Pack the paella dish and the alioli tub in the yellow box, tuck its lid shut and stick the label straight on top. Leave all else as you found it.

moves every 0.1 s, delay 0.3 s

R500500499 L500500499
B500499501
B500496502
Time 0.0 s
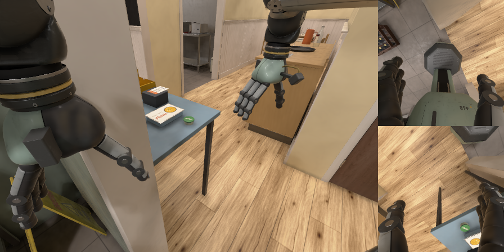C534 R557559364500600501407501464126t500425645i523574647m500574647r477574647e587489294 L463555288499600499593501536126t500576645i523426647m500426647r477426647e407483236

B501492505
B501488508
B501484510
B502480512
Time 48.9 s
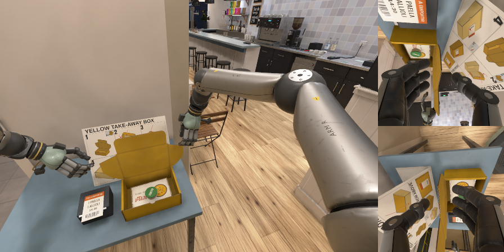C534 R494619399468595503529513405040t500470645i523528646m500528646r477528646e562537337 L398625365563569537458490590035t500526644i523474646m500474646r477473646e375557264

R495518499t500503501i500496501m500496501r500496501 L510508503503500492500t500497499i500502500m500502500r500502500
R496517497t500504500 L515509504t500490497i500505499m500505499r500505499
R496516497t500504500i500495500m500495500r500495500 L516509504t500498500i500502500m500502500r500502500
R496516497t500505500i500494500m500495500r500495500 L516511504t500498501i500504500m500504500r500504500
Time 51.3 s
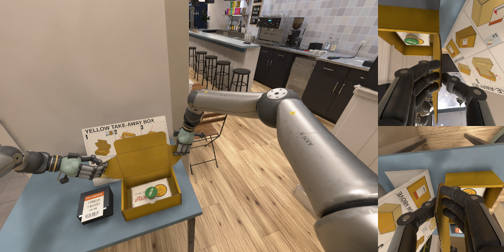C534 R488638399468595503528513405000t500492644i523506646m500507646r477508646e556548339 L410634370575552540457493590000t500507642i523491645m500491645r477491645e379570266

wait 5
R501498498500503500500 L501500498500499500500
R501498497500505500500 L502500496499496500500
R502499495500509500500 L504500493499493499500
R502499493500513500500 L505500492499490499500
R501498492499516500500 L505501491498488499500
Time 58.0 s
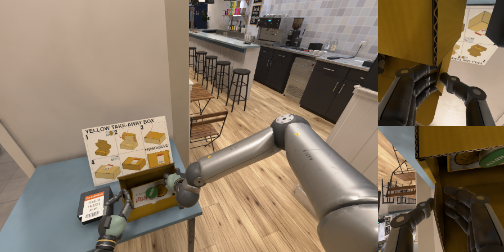C534 R484650372475557578404498471015t500482644i523515647m500515647r477515647e569566338 L434650347499489599400499499000t500506641i523491645m500491645r477491645e388622230

R509483476t500497500i500502500m500502500r500502500
R509483478500497498500t500496500i500503500m500504500r500503500
R512482479499493494500t500494500i500506500m500506500r500506500e504515497 L501500499
R514481479499490492500t500494500i500506500m500506500r500506500e498483504
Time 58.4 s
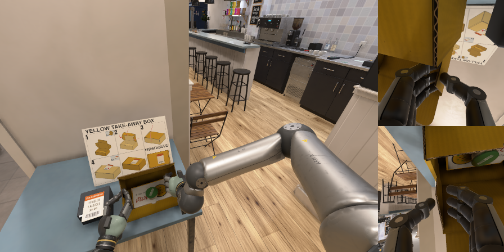C534 R487643362474558577405497470022t500479645i523519647m500519647r477519647e574576336 L434650347499489599400498499000t500506641i523491645m500491645r477491645e388622230

R515475481498487490500t500498500i500502500m500502500r500502500e502450508
R517465485497484487500t500496500i500503500m500503500r500504500e516432502
R516457491495482484500i500503500m500503500e527429493
R509453501495481484500t500494500i500506500m500506500r500506500e533439485
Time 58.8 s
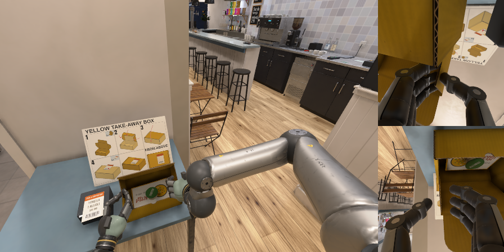C534 R494632352468563571412509453033t500474645i523524647m500524647r477524647e577569336 L434649347499489599400499499000t500506641i523491645m500491645r477491645e388621230

R499453511495480485500t500497500i500502500m500502500r500502500e527456484 Lt500489495m500511495r500511495
R490456519495479485500t500495500i500504500m500504500r500504500
R482460525495479485500t500497500r500502500
R475465528495480486500t500495500i500506500m500506500r500505500
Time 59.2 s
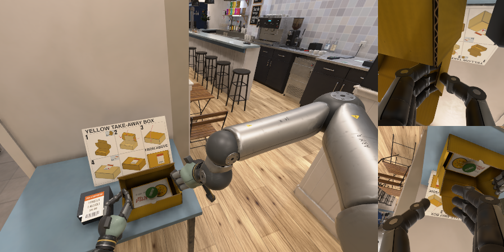C534 R496614353466574558430522432041t500470645i523529647m500529647r477529647e588544332 L434650347499489599400498499000t500506641i523491645m500491645r477491645e388622230

R468474527495480486500t500498500i500503500m500503500r500502500e464472506
R461482526496480485500t500495500i500505500m500505500r500505500e450468506
R456492521496480486500t500497500i500502500m500502500r500503500e440475506
R453503515496480486500t500494500i500505500m500505500r500506500e432479502
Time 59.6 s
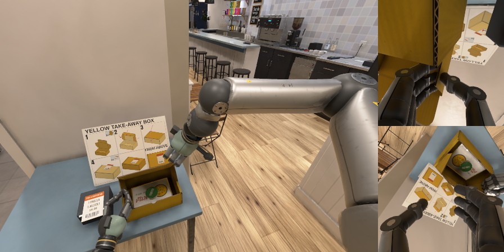C534 R486600364468585541460528412049t500466645i523533647m500533647r477532647e581533332 L434650347499490599400498499000t500506641i523491645m500491645r477491645e388622230

R453511509497480486500t500497500i500502500m500502500r500502500e428485498
R454517503497481486500t500495500i500505500m500505500r500505500
R457521498497481486500t500493500i500507500m500507500r500507500
R460524494497482487500t500490500i500510500m500510500r500510500
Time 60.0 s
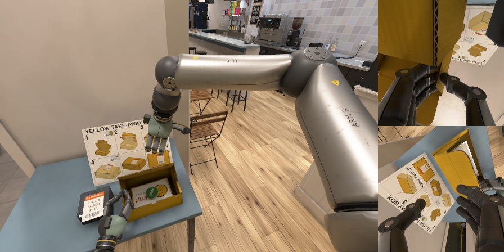C534 R466600371478594527496527404057t500462645i523537647m500537647r477537647e552524333 L434650346499489599400498499000t500506641i523491645m500491645r477491645e388622230

R468521493497485489500
R479515494498489493500
R489508496499494496500
R498503499
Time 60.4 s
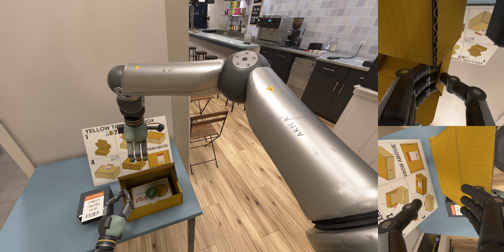C534 R449610369492598517526519405074t500454645i523546647m500546647r477545647e522527327 L434650346499489599400498499000t500506641i523491645m500491645r477491645e388622230

hold
hold
R501500499
hold
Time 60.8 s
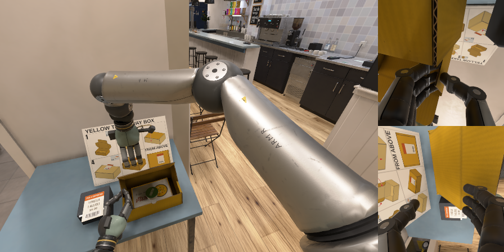C534 R446612369495599516532517407078t500452645i523547647m500547647r477547647e515529325 L434650346499489599400498499000t500506641i523491645m500491645r477491645e388622230

hold
R501501499
hold
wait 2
R503501496
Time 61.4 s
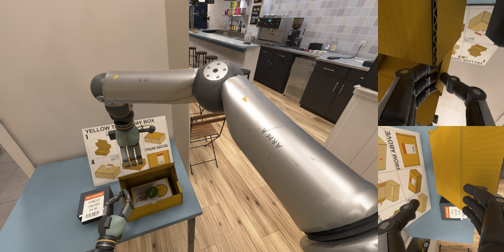C534 R446612368495599516532517407078t500451645i523547647m500547647r477547647e515529325 L434650346499489599400498499000t500506641i523491645m500491645r477491645e388622230

R504502492
R505504488
R506507486
R506510485498500500500
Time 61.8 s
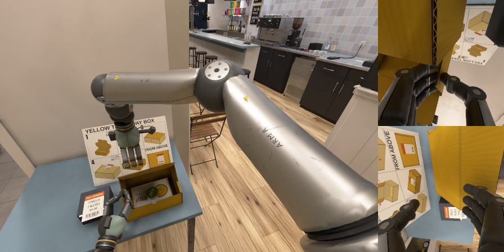C534 R446613367495599516532517407078t500451645i523547647m500547647r477547647e517529326 L434650346499489599400498499000t500506641i523491645m500491645r477491645e388622230

R505513487497500499500
R504515489497500499500
R504516490497500499500
R503519492497500499500
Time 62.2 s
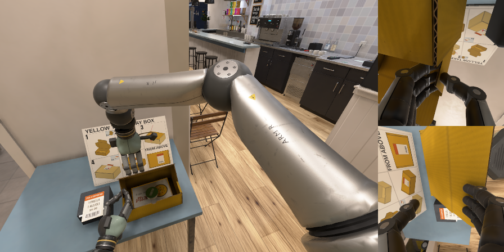C534 R448617361495599514532515406077t500451645i523546647m500547647r477547647e520530328 L434650346500490599400498499000t500506641i523491645m500491645r477491645e388622230

R502521494497500499500
R501521497497500499500i500502500
R501522499497500499500i500503500m500502500
R500521502498500499500
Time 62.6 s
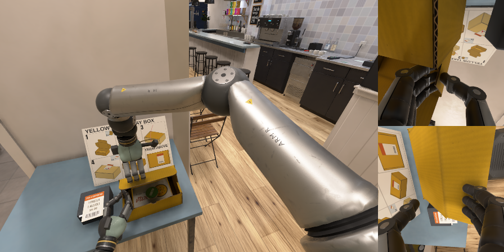C534 R449624358497600509532510406077t500451645i523546647m500546647r477546647e519534329 L434650346500490599400498499000t500506641i523491645m500491645r477491645e388622230

R499520503498500499500i500501500
R499516503r500502500
R500511503500500500500i500499500m500499500r500501500
R500506502m500499500
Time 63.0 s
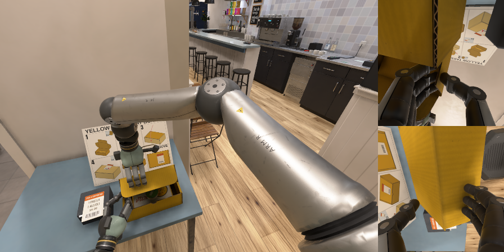C534 R449632359499600504532504405078t500451645i523548647m500547647r477547646e515540328 L434650346499489599400498499000t500506641i523491645m500491645r477491645e388622230

hold
R501502500
Ri500499500
Rr500499501 Lt500492497i500507498m500509496r500509496
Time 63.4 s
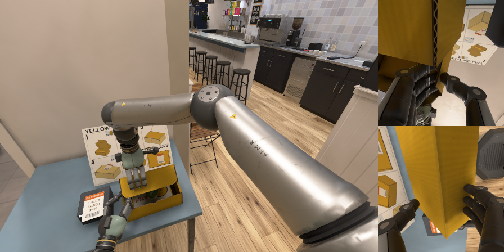C534 R449634360499600503532503405078t500451645i523548647m500548646r477548646e514542328 L434650347499489599400498499000t500506641i523491645m500491645r477491645e388622230

R502499498 Lt500497499i500502499m500503499r500503499
R502495497i500499500 L501500498t500501500i500499500m500499500r500499500
R502495497502500501500 L501501495498500499500
R502497498 L501504491494500498500t500499499i500501499m500501499r500501499
Rm500499500r500498500 L500507485490500496500t500499500i500501500m500501500r500501500e486489491
L497509480487500495500t500500499i500498500m500499500r500500499
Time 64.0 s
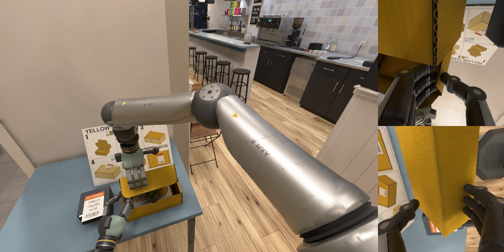C534 R449633359499600504532504405078t500451645i523547646m500547646r477548647e516540329 L434650346499491600400499499001t500508642i523490646m500490646r477489646e388621230

R500501501 L490507479491500497500t500504500i500495500m500496499r500496499
Rr500497500 L486505483t500511502i500491501m500491500r500490500
Ri500498501m500498501 L490506490t500512503i500491501
L496509496t500510502r500495501
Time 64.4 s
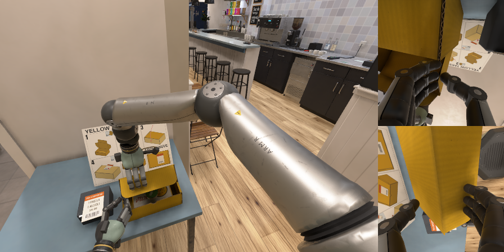C534 R449632359498600504532505405078t500451645i523547646m500548646r477548647e516540329 L433653340499505600400504499001t500508642i523490645m500489646r477487646e381617224

R501501500 L500508499
Rm500498500r500497500 L501508500t500504501i500497501
Ri500499500 L501508500
Li500496501
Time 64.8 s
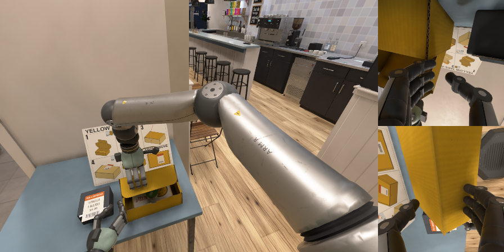C534 R449633359498600504532504405078t500451645i523547647m500547647r477547647e516540329 L430655336500505600400505499021t500519644i523482646m500480646r477480646e380616222

hold
Li500496501
R500502501500500500500i500500499
R500506503497500499500 Li500496501
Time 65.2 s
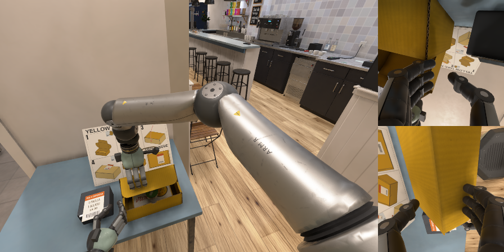C534 R449633359498600504532505405078t500451645i523546647m500547647r477547647e516540329 L429655337500505600400506499024t500522645i523481646m500480646r477480646e380616222

R499511504494500498500m500499499 L501506499i500496502
R498514504494500498500 Li500495502
R499516505495500498500 L502506500
R499516505497500499500r500498500
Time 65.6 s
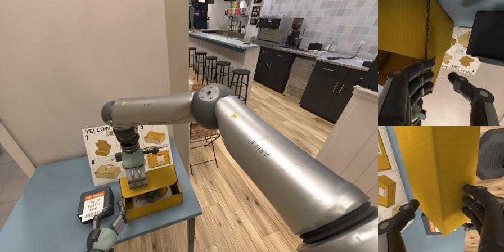C534 R449635360500600499532499405078t500451645i523547646m500547647r477547647e512543328 L429655336500505600400506499024t500522645i523480646m500480646r477480646e380616222

R499517504
R500517502
R501518500i500499501m500498501
R501517498504500501500
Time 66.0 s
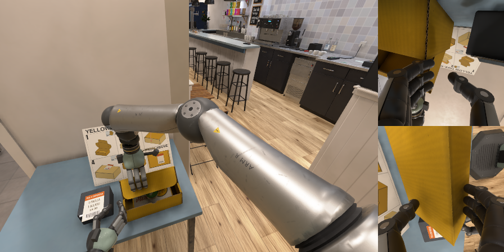C534 R448641361502600493532493406079t500451645i523547646m500548646r477548646e506549325 L429655336500505600400506499024t500522645i523480647m500480646r477480646e380616222

R502517496508500502500
R503516495510500503500r500496500
R503516494511500504500i500498500m500497500
R503516494512500504500e520499510
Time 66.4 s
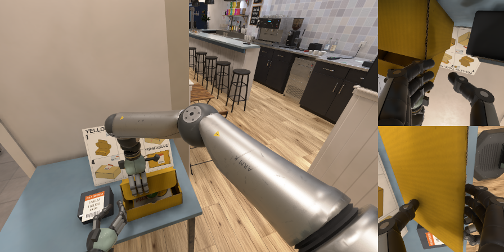C534 R449648360501600499532499405079t500451645i523548647m500548647r477548646e510551328 L429655336500505600400506499024t500522645i523480647m500480646r477480646e380616222

R503516494510500504500t500501501r500496500e515499507
R502513496507500503500t500502501e508502504 Li500495501
R501510498504500502500i500498500r500496500
R501507499t500503501m500497500
